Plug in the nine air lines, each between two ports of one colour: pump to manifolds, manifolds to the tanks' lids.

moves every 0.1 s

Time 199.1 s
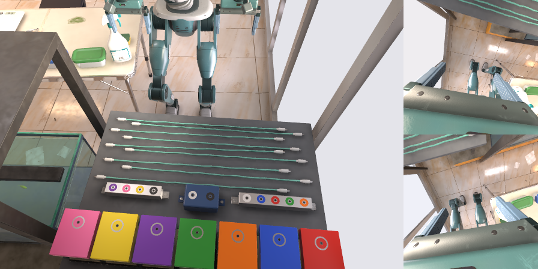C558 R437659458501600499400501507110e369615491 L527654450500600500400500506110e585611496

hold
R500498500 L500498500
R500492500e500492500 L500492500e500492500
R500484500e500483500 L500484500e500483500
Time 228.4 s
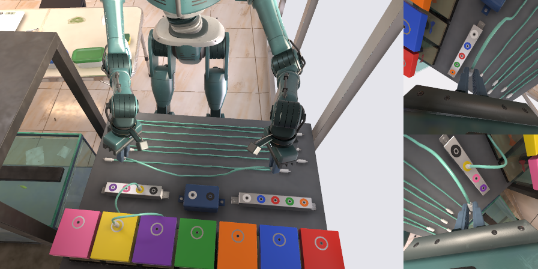C558 R436693351476596483450473418010e427669426 L550686337505598483477518596010e566658415

R498482488489510490500 L443491496496495513500e470508495
R496483487489510489500 L442490495496495513500
R495484486489509489500 L442490495496495513500
R494485485489509490500 L443490495495494513500
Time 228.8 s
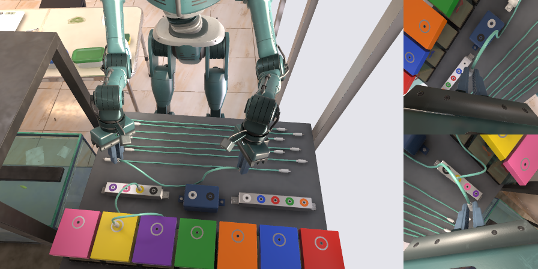C558 R434686345488595471434470431010e427669426 L526682335489597476466519592010e554660413

R493485483488510490500 L443490495495494513500
R491485482488510490500 L443489495496495513500
R490486481489510490500 L442489495496495513500
R490486480489510490500 L442490495496494513500
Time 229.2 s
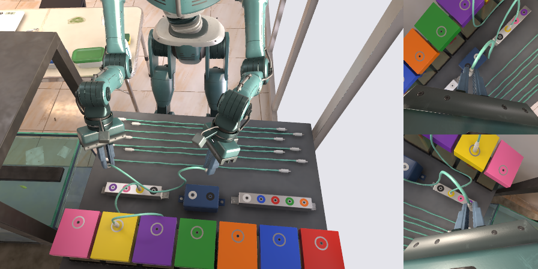C558 R431680338497590457421471446010e426668426 L501677333474591469455517588010e542661412

R490487480489510490500 L443491495495494513500
R489488479488510490500 L443493496495495513500
R488489478488510490500e504498498 L443498498495495513500
R488490476488510490500 L443504500495494514500
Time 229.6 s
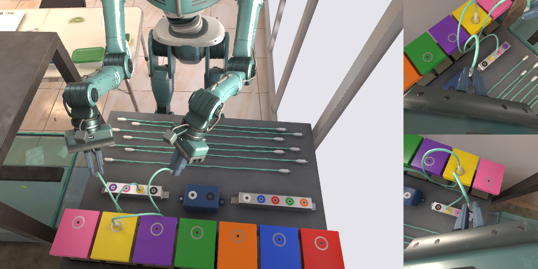C558 R426674328503581441409477465010e427667425 L474675331459582459444513582010e529662413

R488491475489510490500 L444510501495494514500
R486493474489509490500 L446516503495494514500
R486493472488509490500 L448521505496494513500
R485496470488510490500 L452526506496495513500e485511517
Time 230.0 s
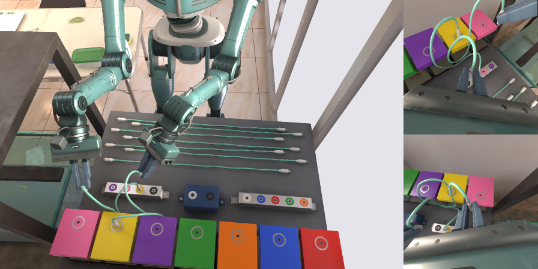C558 R421672318505571430403486479010e427665423 L455681331450571451436508576010e518666420

R484498468489510490500 L455530507495495512500e493510513
R484505467489510490500 L461536508496495511500e495509512
R485514468490509491500 L467540508497496510500e495506509
R489521477493506494500 L478538505498498507500e497503505
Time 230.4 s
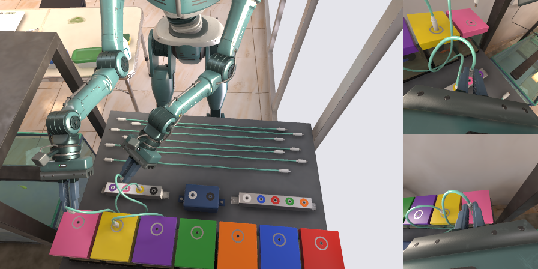C558 R415675303504559419400499495010e426661420 L436697334443558443429501571010e515669425

R494520490 L491530502e499502502
R498516498499501500500 L498520501e499501501
R500510500 L500510500500500500500e499500501
L500504500e500499500
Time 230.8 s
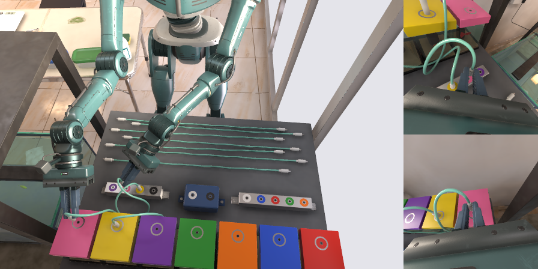C558 R414681301503557418400500497010e425661420 L435704335442557442429500571010e514670425

hold
hold
R501501500 L501501500
R501506501 L501505500
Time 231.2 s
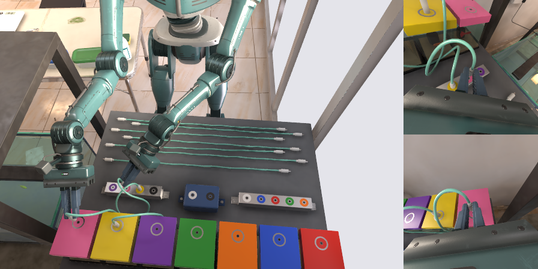C558 R414681301503557418400500496010e425661420 L435704335442557442429500571010e514670425

R501510501 L501509500
R500511500 L500510500
R500508499 L500508500
R500506500 L500506500
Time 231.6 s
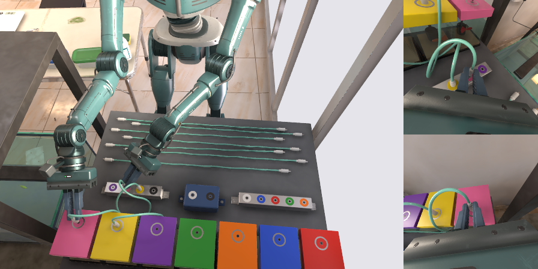C558 R414685301503557418400500496010e425661420 L435708335442557442429500571010e514670425

R500506500 L500506500
R500508500501500500500 L501508501501500500500
R501513501 L503512500502500499500
R501518501504499499500 L504517500503500498500
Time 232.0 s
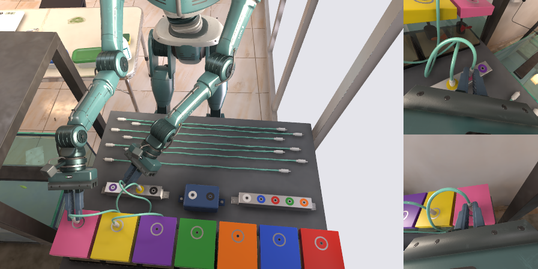C558 R414686301503556417400500497010e425662420 L435709335441557442429499571010e514669425

R501525501506499499500 L506523500504499497500
R502534501508499499500 L509532501505499495500
R502543502509499499500 L511540501507499493500
R502544502510499499500 L511538501
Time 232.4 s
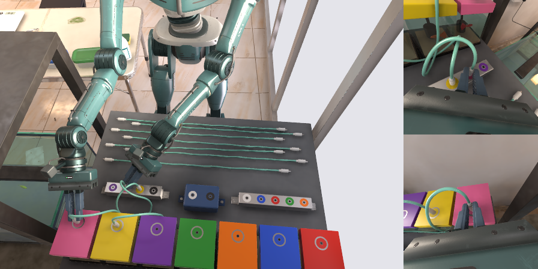C558 R414687301503556417400500496010e424660419 L435711335441556442429500571010e513668424

hold
hold
R503537502 L511536501
R502528502508500499500 L508527500506499494500
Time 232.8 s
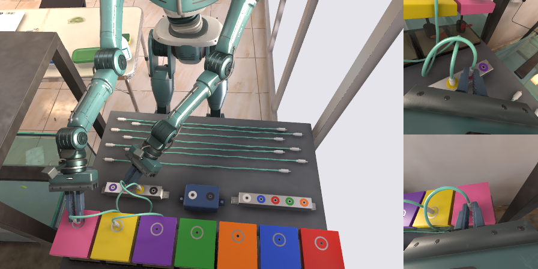C558 R414688301503556417400500496010e424660419 L435711335441556442429499571010e513668424

R502517501505500500500 L505517500504499496500
R501506501502500500500 L502507500502500498500
R501498501501500500500 L499499499500500499500
R501496501500500500500 L499497499500500500500
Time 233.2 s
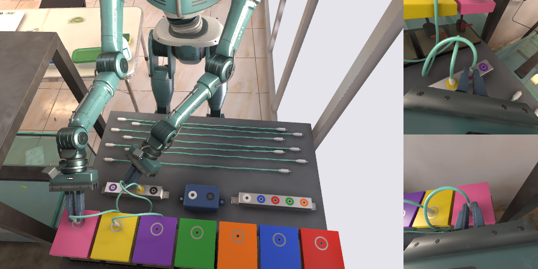C558 R414688301503557418400500497010e424663421 L435711335442557442429500571010e514670425

R501495501
hold
hold
L502505500500500499500
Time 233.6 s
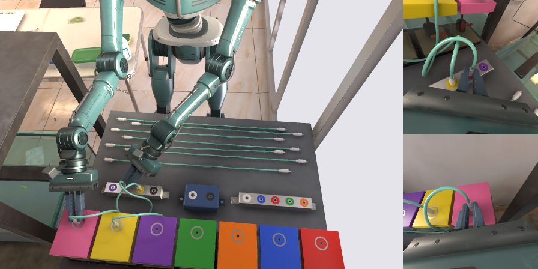C558 R414688301503557418400500497010e425662421 L435711335442557443429499571010e514670425

L505514501502499497500
L509526502504499495500
L513536504506499494500
L513538504
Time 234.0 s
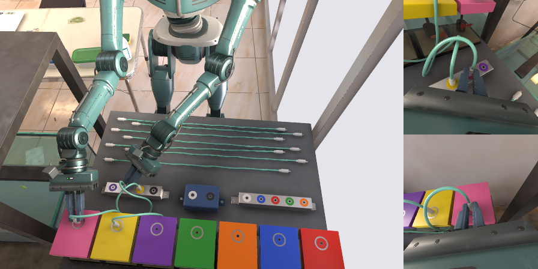C558 R414688301502556417400499497010e424662420 L435711335441557442430499571010e513669425

L513538504507499493500
hold
L513536504
L510527503506499494500
L506517502504499496500
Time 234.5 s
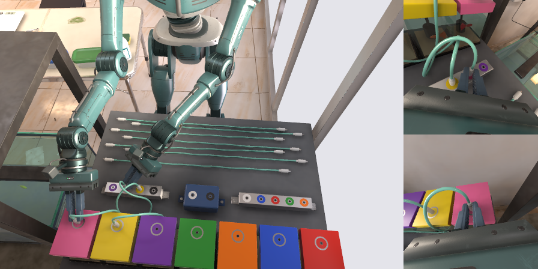C558 R414688301502556417400499497010e424662421 L435711335441556442430500571010e514669425

L502507501502499498500
L500499500500499500500
L499497500
hold
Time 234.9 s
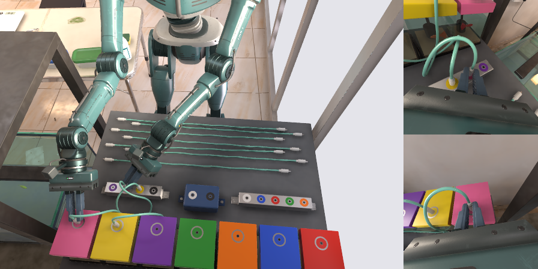C558 R414688301503557418400500497010e425663421 L435711335442557442429499571010e514670426

hold
R500499501500500500500
hold
hold
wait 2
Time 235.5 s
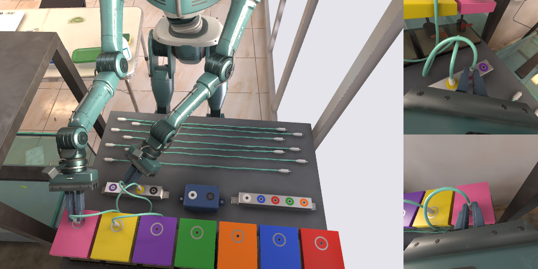C558 R414688301503557418400500497010e425662421 L435711335442557442429500570010e513670426

hold
hold
hold
R500499501500500500512 L499497500499500501512
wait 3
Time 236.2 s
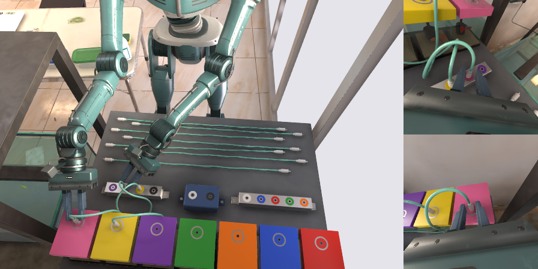C558 R414687302503557418400500497022e424662421 L434709335441556441429500570022e513670426

R501500502 L503501501
R501491512500499501500 L508493507
R503483523501497502500 L513483513501501498500
R507481531505494506500 L515471515502502496500
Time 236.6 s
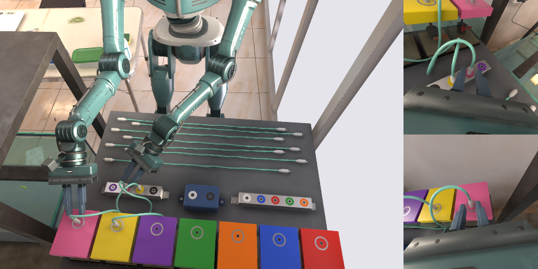C558 R414684306503557418400498495022e425666424 L437707337442557442429500571022e517673428

R510484534508491509500 L513460512502503493500
R511487533510489511500 L511455509503504491500
R510489532511489512500 L513455508504505490500
R510491530511489512500 L522462508504505487500
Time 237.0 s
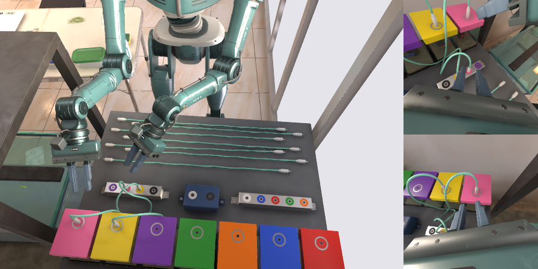C558 R418678320505568427403485480022e425671429 L443689342446566448434505575022e521673426

R511493529511489512500 L532471508505506485500
R510497527511489511500 L541486507506507485500
R510500526511489511500 L547498506506507485500
R510503525511489512500 L552506505505507484500
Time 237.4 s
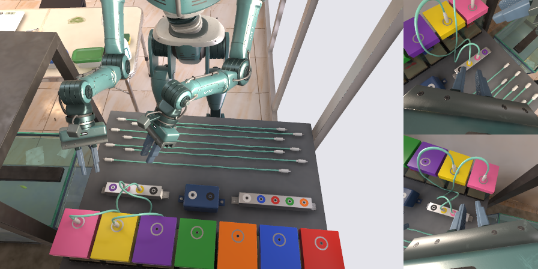C558 R422676332503579438411474462022e423672430 L459682345457580458442512581022e529669420

R510505524511489512500 L553508505505507484500
R509507523511489511500 L553509504506506485500
R509510522511489511500 L552509504506506485500
R510512521511489511500e500503503 L553509504505506485500
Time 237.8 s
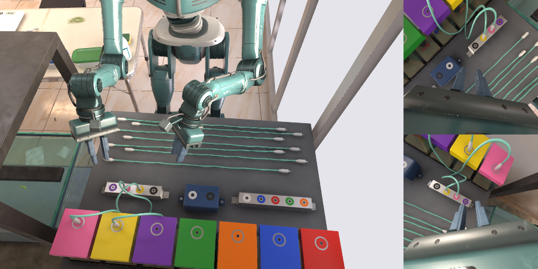C558 R425678341499586449422467447022e421673431 L478685347470589466452516586022e541668417

R510514520511489511500e501503503 L553510505505506485500
R510516519510489511500 L553509505506506485500
R509518519510489512500 L553508505506507485500
R508519518511489512500 L553508504505507485500
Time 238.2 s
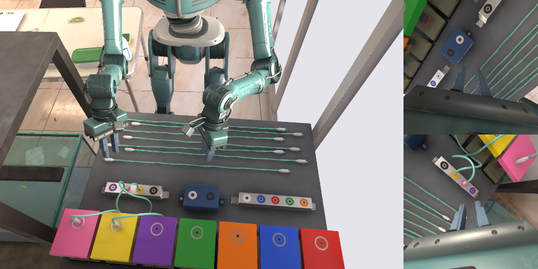C558 R430685350490592463440464428022e421674432 L503689350489597477466518592022e553666417

R509519517511489511500 L553508504505506485500
R509520517510489511500 L552508504505506485500
R508519516509490510500 L548507504505506486500
R506514513508492508500 L536505503504504489500
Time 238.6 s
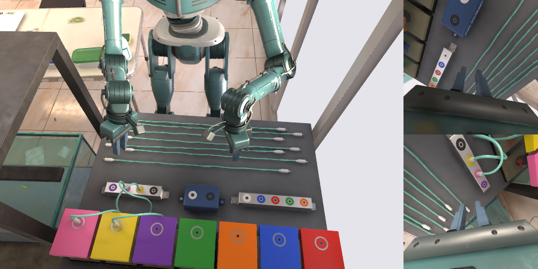C558 R433692357480594473456467417022e420676434 L522692352506598483477517596022e563663418

R504509508505495505500 L524503502503502493500
R502505504503498503500 L512502501501501496500
R501502502501499501500 L506501501
hold
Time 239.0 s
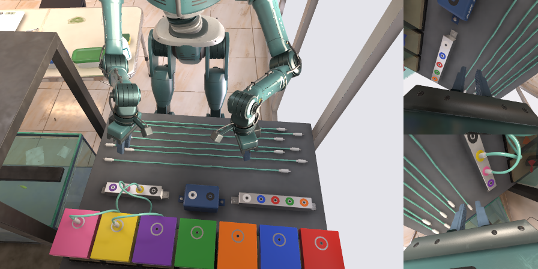C558 R434695360475594478464470412022e420676434 L531693353514598486482516597022e567662418

hold
hold
L500499500
R500494500e501494500 L500494500e499495500
R500486500e502485500 L500486500e499486500
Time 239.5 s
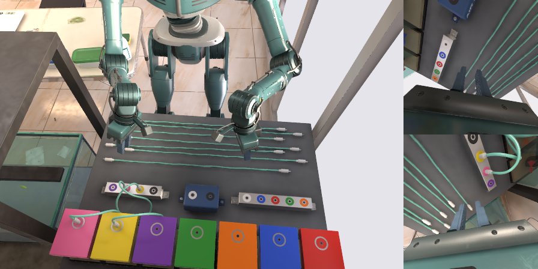C558 R434695360476594477464470412022e420675434 L532693353514598487481516597022e567661419

R500478500e501478500 L500479500e499479500
R500478500e500477500 L500478500e500477500
R500480500e500478500 L500480500e500479500
R500487500e500485500 L500486500e500485500
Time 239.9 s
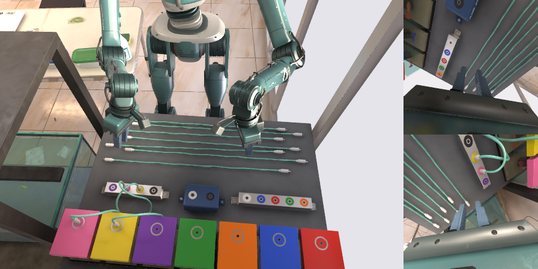C558 R434685360476594477464470412022e421666434 L532683353514598486481516597022e567652419

hold
hold
hold
hold
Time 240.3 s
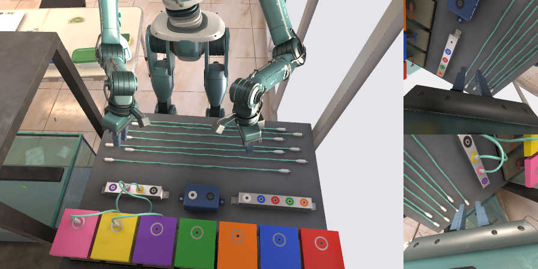C558 R434684360476594478464470412022e421665434 L532682353514598487481516597022e567651419

R500499500
L500500500 B500503492
B499509476
B498516457
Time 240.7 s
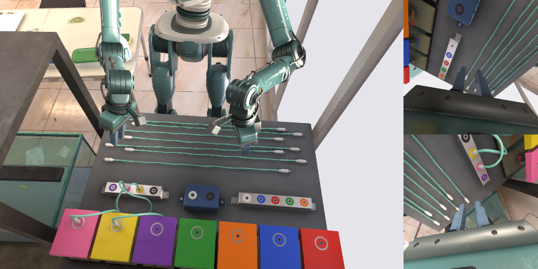C558 R431684362475594478460470414022e421665436 L528682351514598486486516598022e566651416

B498522444
B498524439
B498522442
B498518452
